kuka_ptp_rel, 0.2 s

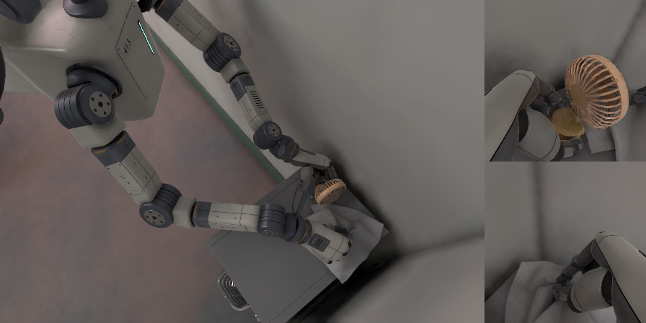R joints 24 28 -7 77 20 -39 51, 620 -305 50, 51 35 -79, 76 -61 22, 0, tips 17 37 125, 17 52 126, 6 45 63, -10 43 56, -22 42 51. L joints 47 -10 -74 50 165 39 -49, 567 -192 16, 34 -69 -64, -92 -39 -7, 25, tips 14 -18 124, 14 -71 125, 6 -45 62, -10 -43 56, -22 -42 51. Torso joints 378. Camera 440 -467 855, -12 38 -92, 99 13 -7

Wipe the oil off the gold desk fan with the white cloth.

R: PTP_REL {A1 0.86, A2 5.28, A3 -4.05, A4 -0.80, A5 10.67, A6 4.53, A7 -8.88}
L: GRIP(9.5)
